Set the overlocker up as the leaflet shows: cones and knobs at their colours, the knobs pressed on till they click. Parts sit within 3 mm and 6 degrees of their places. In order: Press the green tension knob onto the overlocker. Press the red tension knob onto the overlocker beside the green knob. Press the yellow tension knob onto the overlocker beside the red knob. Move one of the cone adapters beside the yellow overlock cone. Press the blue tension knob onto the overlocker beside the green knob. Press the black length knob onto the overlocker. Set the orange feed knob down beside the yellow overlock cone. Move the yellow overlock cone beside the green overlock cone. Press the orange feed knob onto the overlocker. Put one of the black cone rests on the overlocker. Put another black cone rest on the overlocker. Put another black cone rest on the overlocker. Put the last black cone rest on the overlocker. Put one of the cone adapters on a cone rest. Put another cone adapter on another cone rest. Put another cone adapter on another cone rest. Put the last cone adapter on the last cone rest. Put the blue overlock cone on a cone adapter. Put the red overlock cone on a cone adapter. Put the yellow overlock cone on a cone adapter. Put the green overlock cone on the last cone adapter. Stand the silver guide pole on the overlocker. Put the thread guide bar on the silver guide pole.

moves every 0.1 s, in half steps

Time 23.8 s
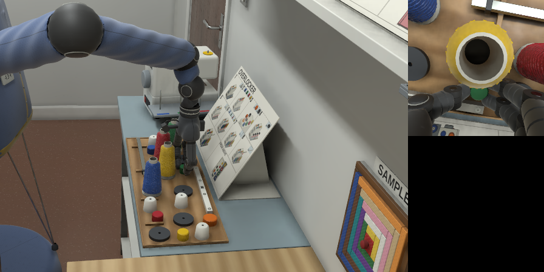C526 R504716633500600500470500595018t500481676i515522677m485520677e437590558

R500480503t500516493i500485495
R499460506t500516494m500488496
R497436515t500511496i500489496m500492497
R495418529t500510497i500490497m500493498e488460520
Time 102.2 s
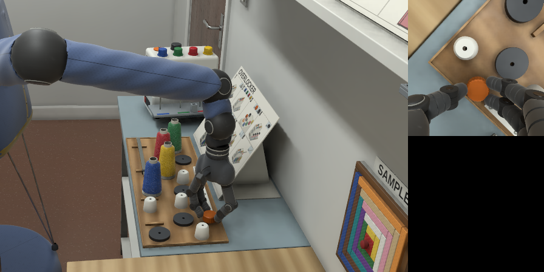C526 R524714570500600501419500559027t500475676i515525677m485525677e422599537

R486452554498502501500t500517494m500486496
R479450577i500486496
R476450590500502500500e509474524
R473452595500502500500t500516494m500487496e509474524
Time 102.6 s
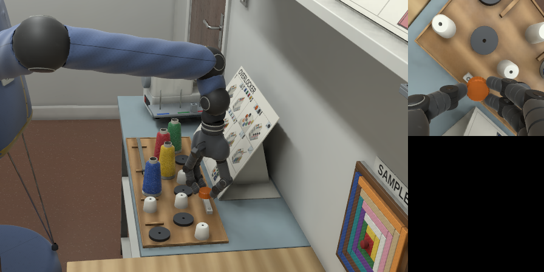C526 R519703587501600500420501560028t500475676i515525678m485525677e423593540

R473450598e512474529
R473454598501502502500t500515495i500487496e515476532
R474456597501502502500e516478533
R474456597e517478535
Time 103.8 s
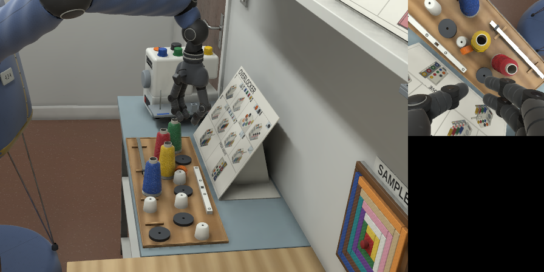C526 R505678644501600499422501563024t500476677i515522678m485522678e430571567

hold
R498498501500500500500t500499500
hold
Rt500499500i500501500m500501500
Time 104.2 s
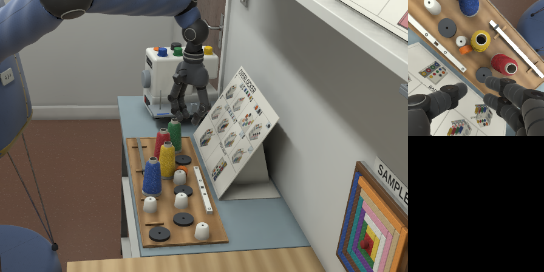C526 R505678644500600499422501563026t500475677i515523678m485523678e430571568

R494492499500496500500t500491500i500510500m500510500
R491486492500490500500t500487500i500513500m500513500e485484497
R484490482500482500500e477482490
R474500477500474500500e477492477
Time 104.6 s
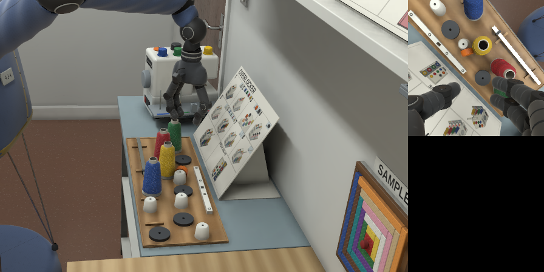C526 R502677641500600499416501555050t500463677i515535678m485535678e427568567

R471510472500468500500
R472512471500466500500
R473516473500464500500
R473516475500464500500
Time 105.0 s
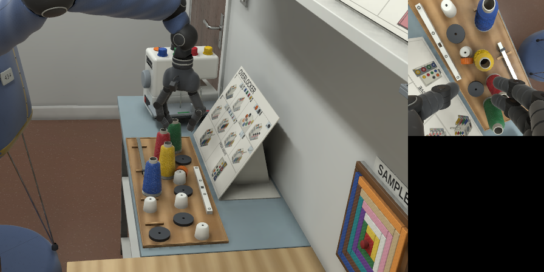C526 R497680636501600500406501534052t500462677i515536678m485536678e422569560

R472516474501464502500
R473516473501466502500e481506472
R476516476500472500500
R478514482500478500500
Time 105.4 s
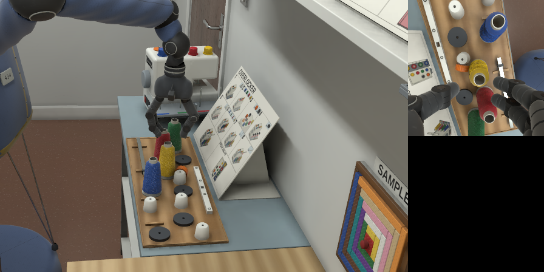C526 R491684630500600500400500508052t500462677i515536678m485536678e418570554

R486508488500486500500
hold
hold
R498496501498500501500
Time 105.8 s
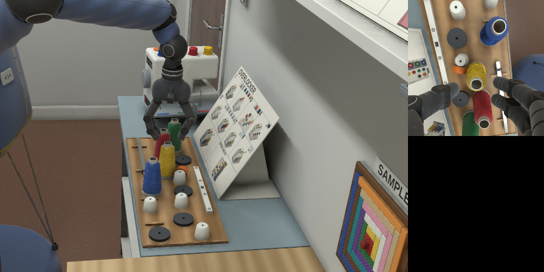C526 R490685628500600501400500504052t500462677i515536678m485536678e417570552

hold
R497498502
R497512502
R500530503
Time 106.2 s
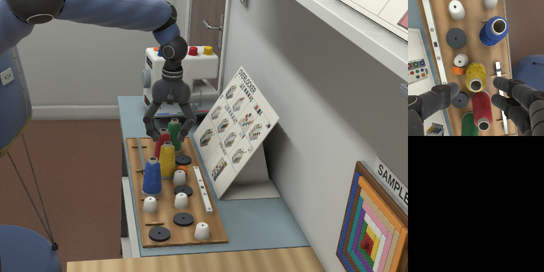C526 R490687628500600500400500504052t500462677i515536678m485536678e417571553

R500544503
R497548502
R497540502e513522494
R497530502e510516497
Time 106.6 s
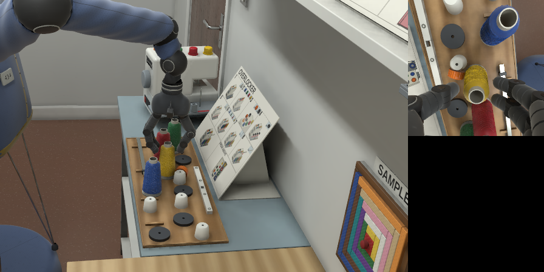C526 R490697628499600500400499504052t500462677i515536678m485536678e421576552

R498516501
hold
R500498503
hold
Rt500502500i500498500m500498500
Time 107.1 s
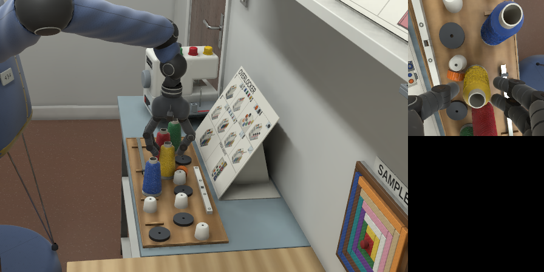C526 R490699628500600500400500504052t500462677i515536678m485536678e422577552

Rt500511500i500490500m500489500
Rt500506499i500496499m500496499
Rt500502500i500499500m500499500
Rt500504500i500495500m500496500
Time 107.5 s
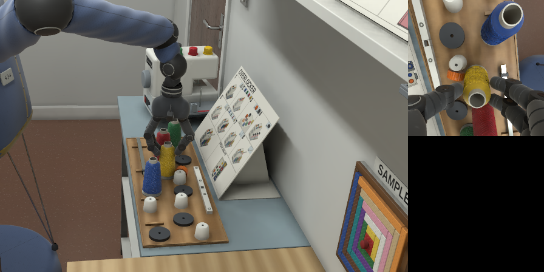C526 R490699628500600500400500504041t500468677i515531678m485531678e422577552

Ri500496500
Ri500496500
Rt500506498i500497499m500496499
Rt500512496i500492498m500491497
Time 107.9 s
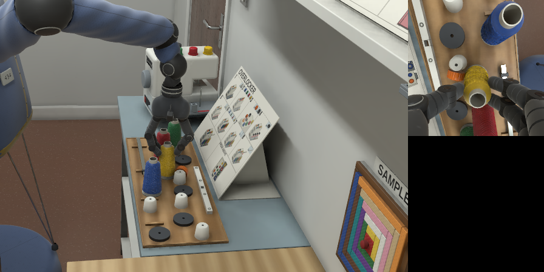C526 R490699628500600500400500504034t500472677i515528678m485528678e422577552

Rt500516494i500490497m500489496
Rt500514495
Rt500514495i500490497m500488496
Rt500515495i500489497
Rm500487496
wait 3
R496494501
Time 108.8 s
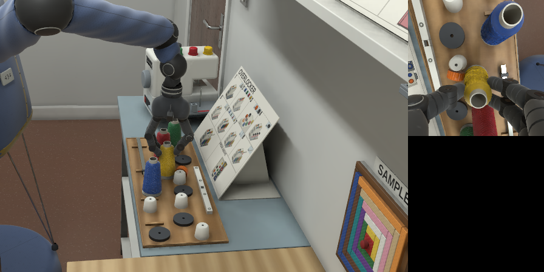C526 R490699628500600500400500504031t500473676i515527677m485527678e422577552

R492490503
R492478503
R495462504
R497440505
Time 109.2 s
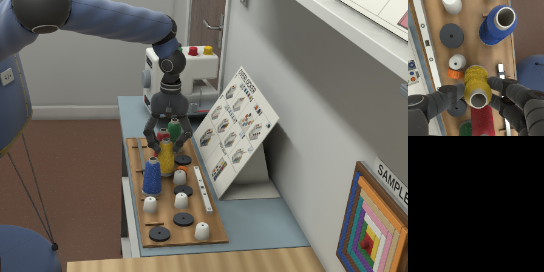C526 R490695629500600500400500504031t500473676i515526677m485527678e420575552

R496418508e477464510
R496400518e474452518
R492394529e475450527
R489400547e484454535
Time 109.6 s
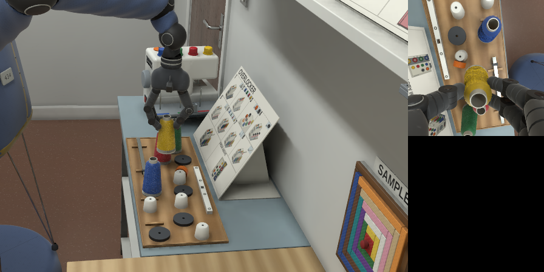C526 R489676632500600500400500504031t500473676i515526677m485527678e414565555

R485410565e493456546
R482432583e505462552
R475454598e517472558
R474480607e530484558
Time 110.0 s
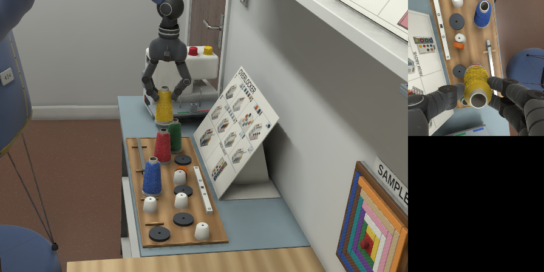C526 R486662646500600500400500504031t500473676i515526677m485527678e414556567

R474502607500500500500e537494557
R475530601e545508551
R478552591e553522545
R483574575e558534535
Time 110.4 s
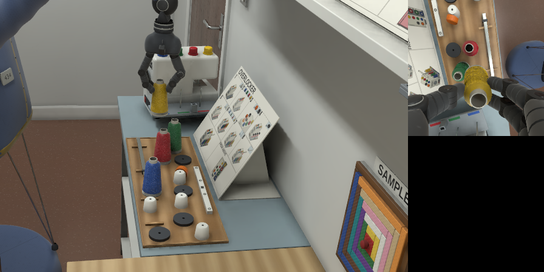C526 R481665668500600499400500504031t500473676i515526677m485527678e423556580

R485592558e559544527
R488602540e558554515
R493602523e555558508
R494590512t500514496e544552501
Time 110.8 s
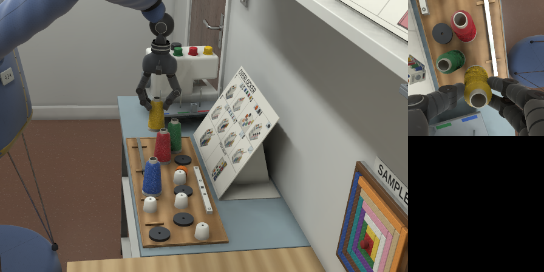C526 R478687679500600499400500504031t500473676i515526677m485527678e436565586

R497570505e533542497
R497540502
hold
R498500501t500513496i500490497m500488497
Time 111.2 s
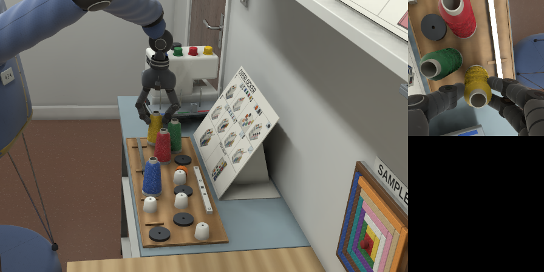C526 R478698680500600500400500504031t500473676i515526677m485527678e440571586

R498498501m500489497
Rt500512496
Ri500491498
hold
